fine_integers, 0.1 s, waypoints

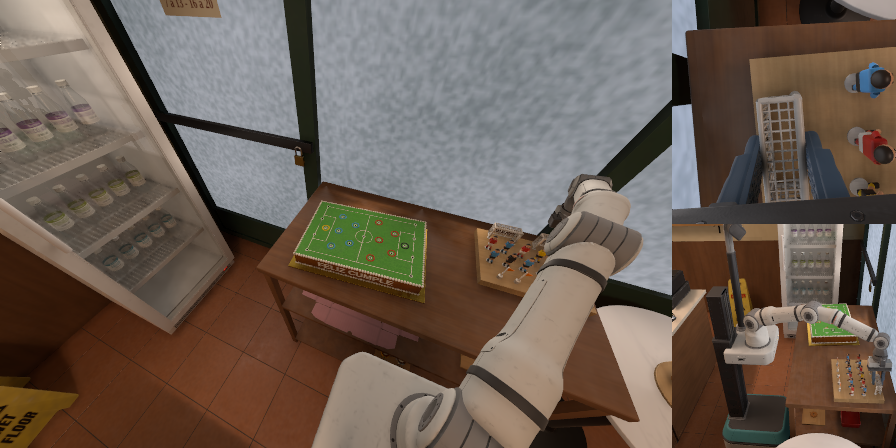R 745 -339 72, 0 -24 -97, -100 -4 1, 31. Base. Camera -2 181 679, 64 26 -72, 38 -92 0
74497,-33910,7225,21296,-20548,2530,3078,0,0,0

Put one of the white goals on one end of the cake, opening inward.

74427,-33951,7639,21297,-20558,2552,2774,37,0,1
